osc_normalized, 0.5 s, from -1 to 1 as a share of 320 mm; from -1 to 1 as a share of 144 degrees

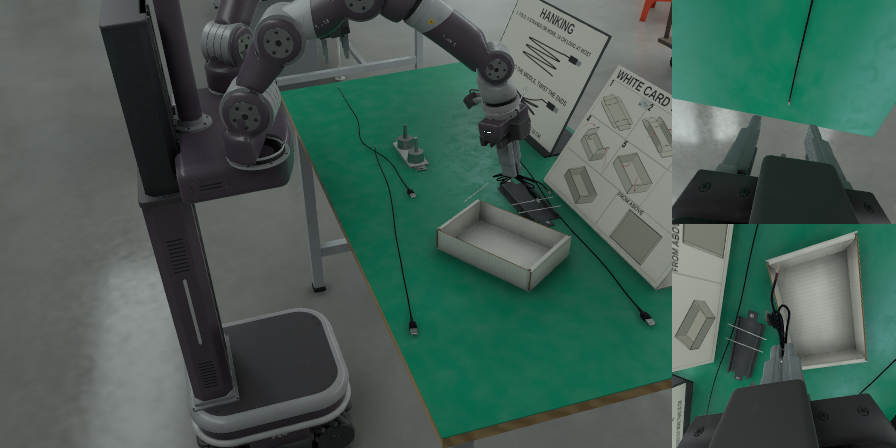R 538 -364 165, 19 -9 -98, -88 -46 -13, 4. L 410 548 107, 7 8 -99, -100 2 -7, 55. Base. Camera -40 -1393 838, 17 81 -56, 97 -25 -7

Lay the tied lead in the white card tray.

[0.022, -0.121, -0.237, 0.010, 0.026, 0.020, 0.95, 0.001, -0.002, 0.001, 0.000, 0.000, 0.000, -0.17, 0.000, 0.000, 0.000]
